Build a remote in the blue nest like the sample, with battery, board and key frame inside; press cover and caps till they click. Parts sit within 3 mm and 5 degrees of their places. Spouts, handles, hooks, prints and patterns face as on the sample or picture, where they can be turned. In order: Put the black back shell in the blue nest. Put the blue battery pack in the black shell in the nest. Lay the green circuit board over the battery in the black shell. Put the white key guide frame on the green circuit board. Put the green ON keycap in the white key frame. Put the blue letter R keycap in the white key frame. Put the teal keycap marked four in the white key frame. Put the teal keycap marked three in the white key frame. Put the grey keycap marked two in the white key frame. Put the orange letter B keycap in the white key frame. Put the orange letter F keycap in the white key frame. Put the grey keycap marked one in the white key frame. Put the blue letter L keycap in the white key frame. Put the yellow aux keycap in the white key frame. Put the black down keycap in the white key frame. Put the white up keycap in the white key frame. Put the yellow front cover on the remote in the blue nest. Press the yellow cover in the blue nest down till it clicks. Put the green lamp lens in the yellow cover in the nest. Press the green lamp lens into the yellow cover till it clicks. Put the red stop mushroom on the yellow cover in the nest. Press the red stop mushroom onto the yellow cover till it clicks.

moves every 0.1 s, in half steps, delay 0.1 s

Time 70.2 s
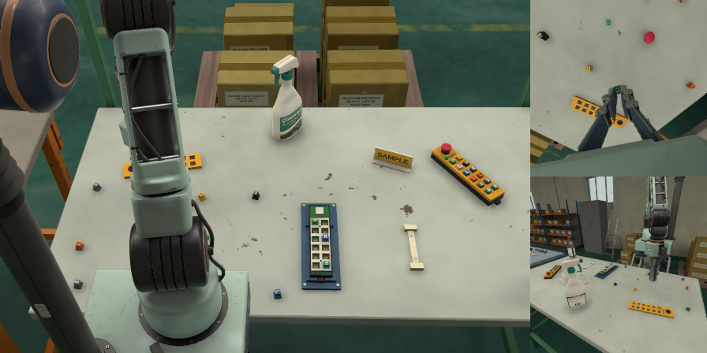C547 R431750480499600500439499421010e452609430

R590500447500482500500
R590500449500482498500
R588500449500480498500
R588500449498480498500
R590500449498482498500
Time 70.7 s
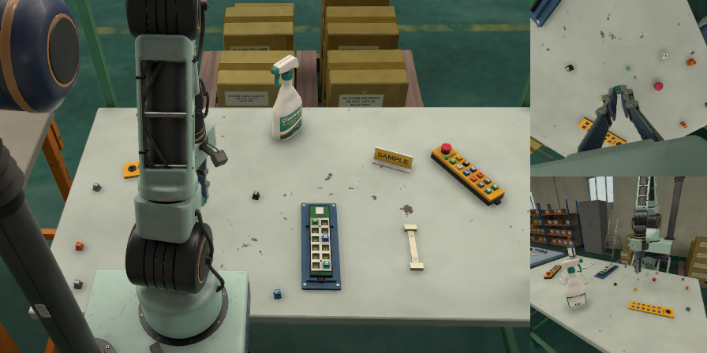C547 R457750465499600500456499410010e464604420

R588500449500482498500
R588500449500480498500
R590500447498480500500
R588500449498480500500
R590500449500480498500
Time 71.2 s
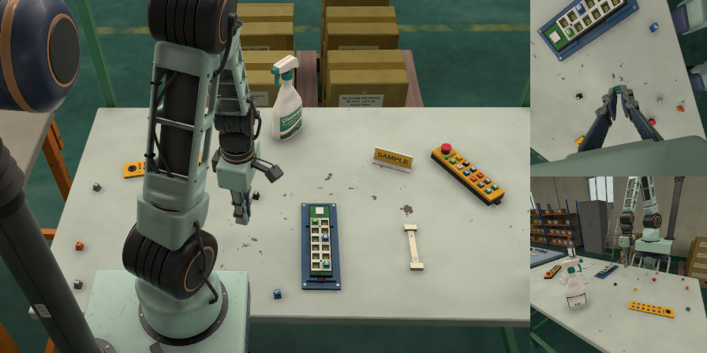C547 R481750451499600499473499404010e474602411

R588500449500480498500
R590500449500480498500
R592504449500482498500
R584512452498486498500
R563530463498490498500
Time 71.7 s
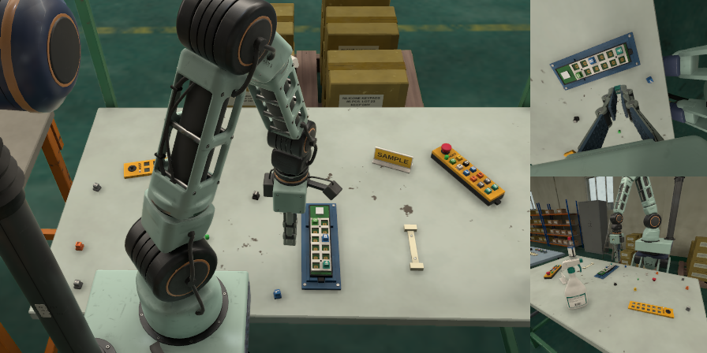C547 R503750438498600500489500401010e485602402

R541544476
R521542489500498498500
R506528497
R500514500
R500506500
